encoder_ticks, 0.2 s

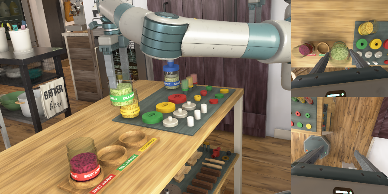R joints 117 86 -81 128 -65 116 -132, 348 -464 278, 0 0 -100, 0 -100 0, 128. L joints 109 57 -94 93 -79 101 -136, 604 414 240, 0 0 -100, 14 -99 0, 85. Torso joints 630. Base. Camera -35 1207 532, 53 -78 -34, -84 -53 -10
3377,3026,1123,3502,1310,3367,545,128,3285,2701,984,3102,1146,3202,505,85,630,0,0,2048

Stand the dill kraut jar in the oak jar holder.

3377,3026,1123,3502,1309,3367,545,128,3274,2782,976,3084,1114,3204,403,76,630,0,0,2048
